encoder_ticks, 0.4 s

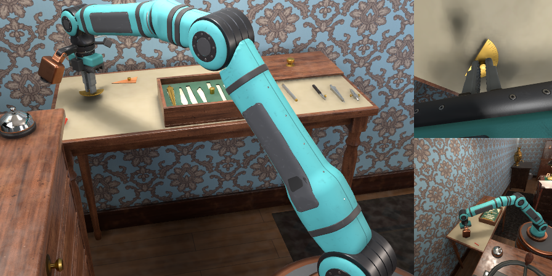R joints -19 37 64 0 78 -96, 953 308 35, 0 0 -100, -91 -42 0, 11. Camera -411 651 688, 74 -42 -53, -50 -87 -2
1831,2468,2780,2047,2940,959,11

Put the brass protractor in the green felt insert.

1853,2417,2809,2047,2965,1226,8
